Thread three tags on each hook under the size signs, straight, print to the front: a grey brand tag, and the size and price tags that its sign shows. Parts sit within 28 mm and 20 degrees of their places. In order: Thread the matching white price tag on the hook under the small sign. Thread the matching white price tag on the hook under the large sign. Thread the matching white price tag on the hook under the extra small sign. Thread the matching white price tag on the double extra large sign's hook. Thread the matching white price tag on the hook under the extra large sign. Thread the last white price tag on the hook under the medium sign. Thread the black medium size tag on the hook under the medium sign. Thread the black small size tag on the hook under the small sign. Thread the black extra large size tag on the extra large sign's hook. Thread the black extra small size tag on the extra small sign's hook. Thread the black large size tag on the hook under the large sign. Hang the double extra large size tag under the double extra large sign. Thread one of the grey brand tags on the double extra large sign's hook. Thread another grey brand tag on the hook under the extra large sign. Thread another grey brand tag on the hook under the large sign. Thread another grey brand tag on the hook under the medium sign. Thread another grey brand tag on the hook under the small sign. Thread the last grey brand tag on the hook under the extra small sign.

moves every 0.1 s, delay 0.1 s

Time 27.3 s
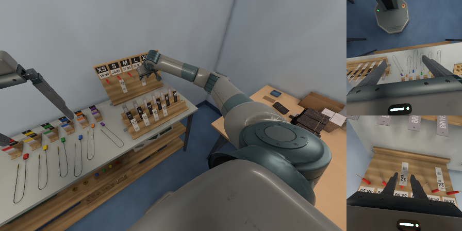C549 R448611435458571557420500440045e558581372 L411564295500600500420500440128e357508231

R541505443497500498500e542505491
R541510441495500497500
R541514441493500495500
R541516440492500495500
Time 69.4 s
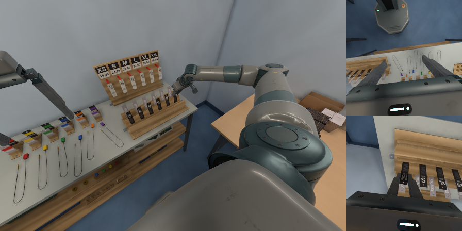C549 R502634420469586541420500441028e601564360 L411564295500600500420500440128e357508231

R499496499
R498487501500500500497
R496474503
R494459506
R492447509
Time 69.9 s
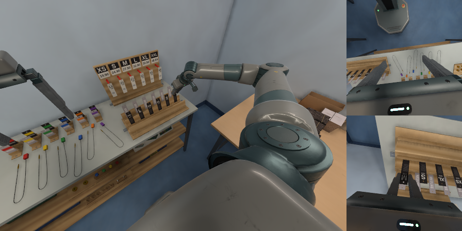C549 R501630421469586541420500441028e601564361 L411564295500600500420500440128e357509231

R490438510
R487435510501500500500e484481511
R475443504502500501500
R461455496504500502500
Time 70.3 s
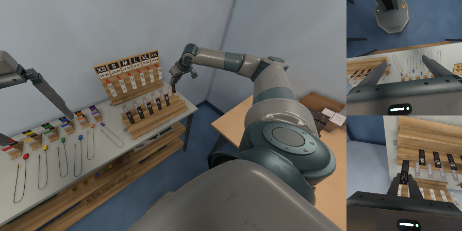C549 R497608425469585542420500440028e596557364 L411564295500600500420500440128e356509231

R447473487506500504500
R439487481507500505500
R435496477507500505500
R434500476507500505500
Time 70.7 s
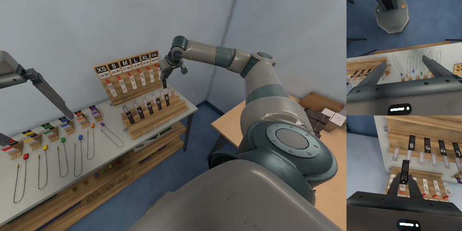C549 R478601420465581547420500441028e584558370 L411564295500600500420500440128e357508231

R434501475507500506500
R434501476507500506500
R435504480507500506500
R437509487507500505500
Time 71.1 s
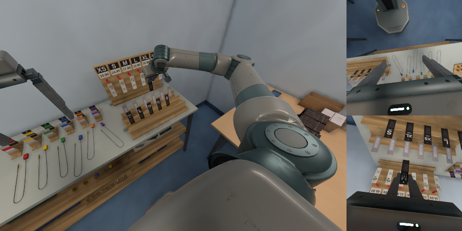C549 R456602413461575554419500441028e567562374 L411563295500600500420500440128e357508231

R447517499
R458521510503500502500
R473520514
R485516513
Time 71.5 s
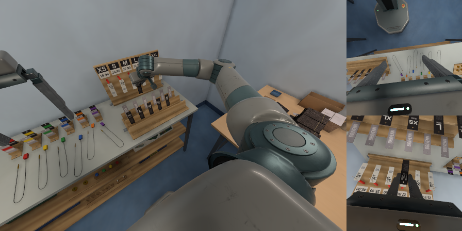C549 R442608413459572557419500441028e556566375 L411564295500600500420500440128e357508231

R493509508
hold
hold
hold
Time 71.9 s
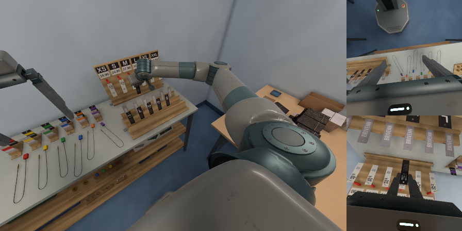C549 R439611416458571557419500441028e552569375 L411563295500600500420500440128e357508231

R497498504
R494497509
R490496514
R489497515
R489498514
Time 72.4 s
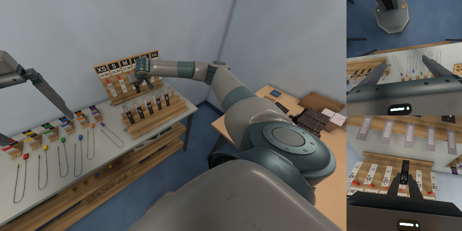C549 R436611420459571557419500441028e549568375 L411564295500600500420500440128e357508231

R491498512
R493498508
R496498505
hold
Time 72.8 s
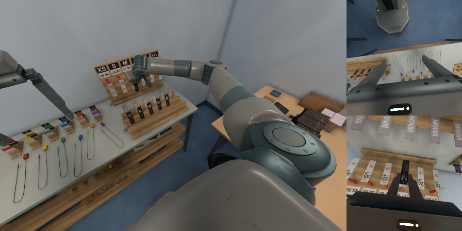C549 R433611424459571557419500441028e546568376 L411564295500600500420500440128e357508231

hold
R500499499
R500499499
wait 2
R499499501
R497499504
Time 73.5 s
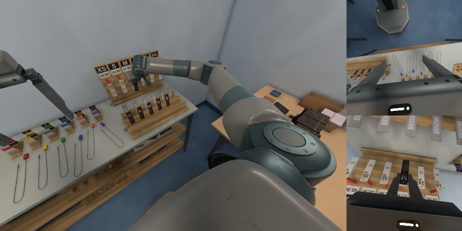C549 R433611424459571557419500441028e545568376 L411564295500600500420500440128e357508231

R494498508
R492498510
R493499509
R494500507
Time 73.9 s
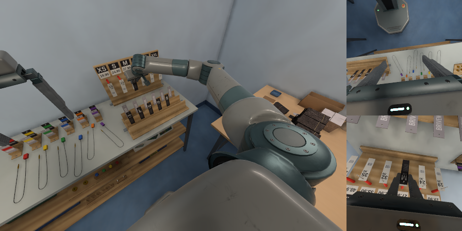C549 R431611427459571557419500441028e542568376 L411564295500600500420500440128e357508231

R497500504501500501500
R498499502501500501513
hold
R500499500500500500500
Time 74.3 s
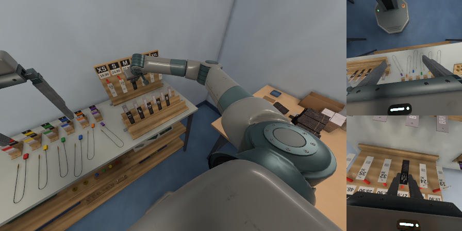C549 R429611429458571557419500441041e542568375 L411564295500600500420500440128e357508231

hold
R502499498
R507498490
R514498480500500500504
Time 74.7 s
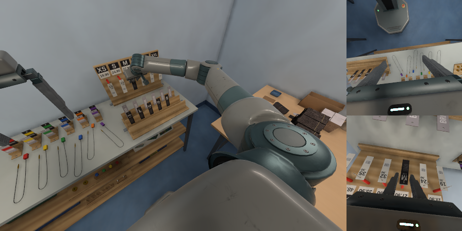C549 R429611429458571557419500441041e542568375 L411564295500600500420500440128e357508231

R523498468
R532499460
R542503460498500499500
R551507465497500497500
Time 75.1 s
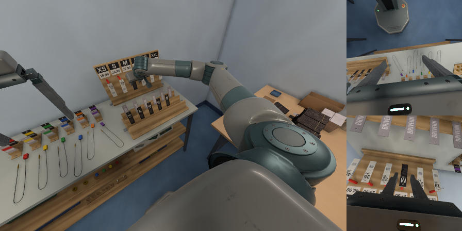C549 R437611419458571557419500441045e553568375 L411564295500600500420500440128e357508231

R559511474495500496500
R563514481493500495500
R566516486492500494500
R566516487492500494500
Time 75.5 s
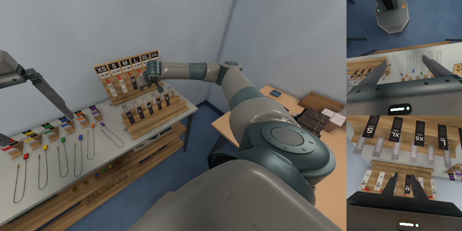C549 R457615411461575553419500441045e570568373 L411564295500600500420500440128e357508231

R566516487492500494500
R564516487492500495500
R558514489493500495500
R550512490494500496500
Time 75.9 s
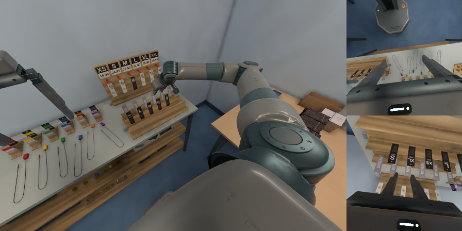C549 R478621407466582546419500441045e588565367 L411563295500600500420500440128e357508231

R538509492496500496500
R526506494497500497500
R514502496
hold
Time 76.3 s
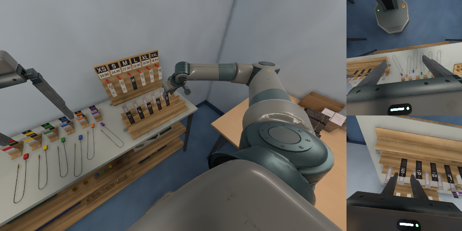C549 R491624405469585542419500441045e596564364 L411563295500600500420500440128e356509231

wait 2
R500499499
hold
R498503501500500500497
R495511505500500500497
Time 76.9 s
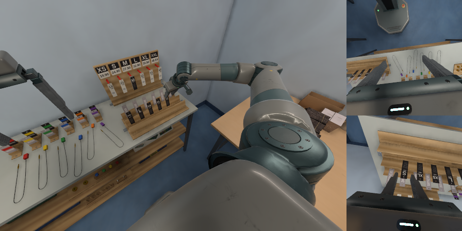C549 R492624405470586542419500441045e596564364 L411564295500600500420500440128e357508231

R493519509e489505505
R491523511
R492521510500500500497
R494516507
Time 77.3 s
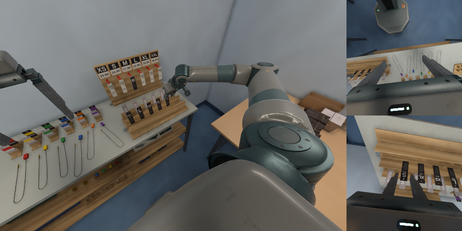C549 R489631408470586541419500441038e593566365 L411564295500600500420500440128e357508231

R496510504
hold
hold
hold
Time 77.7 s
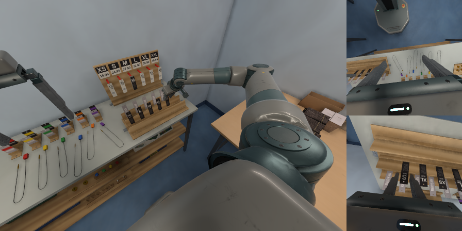C549 R488634410470586541419500441039e592567365 L411563295500600500420500440128e357508231

R500498498500500500486
hold
hold
hold
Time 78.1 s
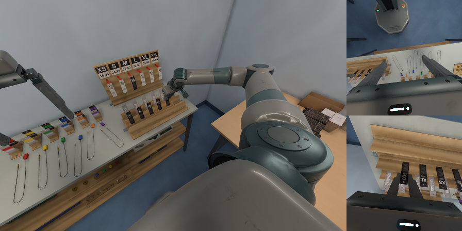C549 R488634410470586541419500441027e592567365 L411563295500600500420500440128e357508231

R499493500
R497482502
R495466506
R493452508
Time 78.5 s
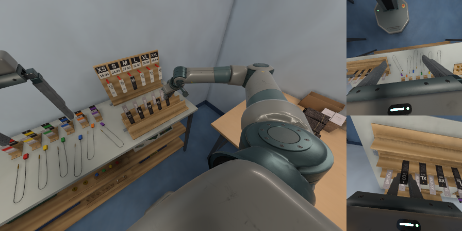C549 R488631410470586541419500441028e591566365 L411563295500600500420500440128e357508231

R491441510
R489435511
R481438507502500501500
R467449500503500502500
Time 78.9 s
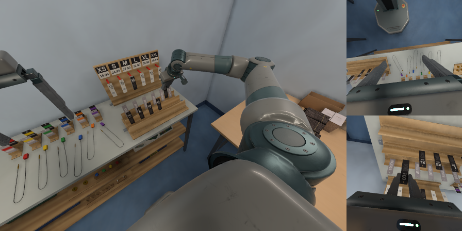C549 R485612414470586541419500441028e589561367 L411563295500600500420500440128e357508231

R452465490505500503500
R441481483506500504500
R435493478507500505500
R434499475507500505500e444507513
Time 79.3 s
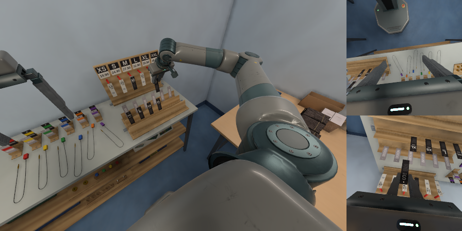C549 R466601410466582547419500441028e573558373 L411564295500600500420500440128e357508231

R434501474507500505500
R434500474508500506500
R434502477507500506500
R435507482507500505500
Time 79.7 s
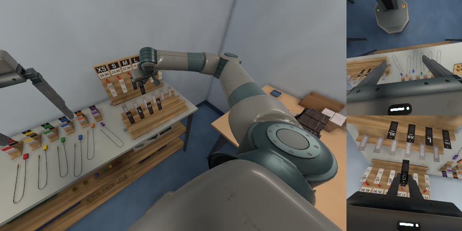C549 R447602403462576552419500441028e559560376 L411563295500600500420500440128e357508231

R441513492506500504500
R452520504504499503500
R466521513
R480519515
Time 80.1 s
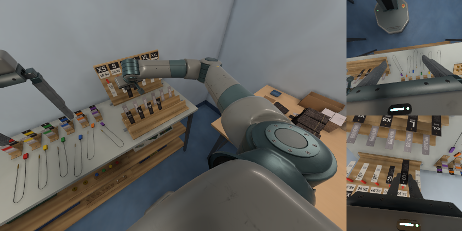C549 R427608402459571557419500441028e539566376 L411563295500600500420500440128e357508231

R490512511
R496505506
R499501502
hold
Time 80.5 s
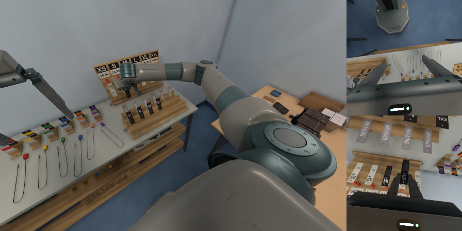C549 R424611405458571557420500441028e536568375 L411563295500600500420500440128e357508231

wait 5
R501499499
hold
hold
R497497505
R494496510
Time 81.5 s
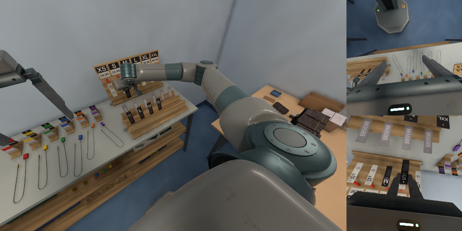C549 R424611405458571557420500440028e537568375 L411563295500600500420500440128e357508231

R490496514
R489498516
R489498515
R491499512
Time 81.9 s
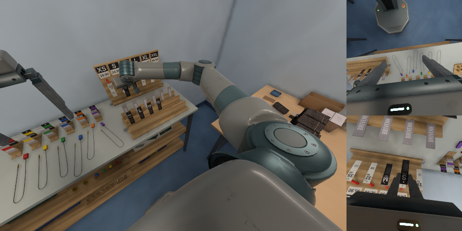C549 R421611410458571556420500440028e534567375 L411563295500600500420500440128e357508231

R494499508
R496499505
hold
hold
